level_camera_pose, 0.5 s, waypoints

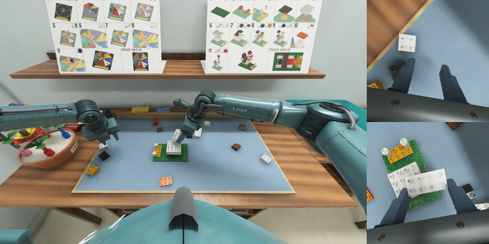R -11 412 374, -41 91 8, 22 1 98, 62. L -335 435 363, -15 96 25, 86 0 51, 42. Base. Head 0 42. Camera 511, 0 67 74, 100 0 0
R497603343459591508522501598062 L416609341485596525586500551042 B500500500 E500500

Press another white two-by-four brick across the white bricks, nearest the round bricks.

R486604335458591499501502600053 L403614341484596522580500560042 E501500
